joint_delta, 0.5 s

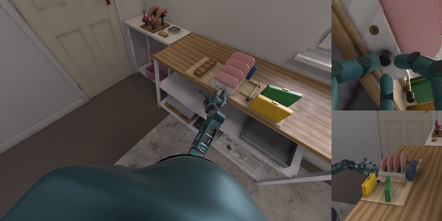R joints 6 17 96 31 -57 33, 700 -41 798, 97 -23 -10, -14 -81 57, 22, tips 0 -19 151, 17 10 151, -16 9 151. Torso joints 467. Base. Camera 93 32 1355, 50 26 -83, 45 -89 0

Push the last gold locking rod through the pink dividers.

R480478530264490339506t500497502i501501501m497501502 B500500500
